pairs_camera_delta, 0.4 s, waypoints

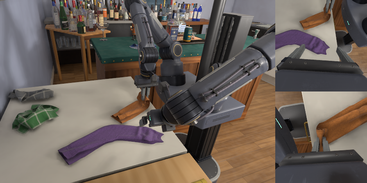R 36 31 916, -7 87 49, -93 11 -34, 10. L 72 111 652, -19 32 93, 97 -8 23, 110. Base. Camera 1301, 4 -87 -49

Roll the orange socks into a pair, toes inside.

R: position x=-13 y=-11 z=-17 rotation rx=+4.9 ry=-0.2 rz=-12.4 grip=-4 | L: position x=+20 y=+0 z=+3 rotation rx=+0.4 ry=-6.1 rz=-3.5
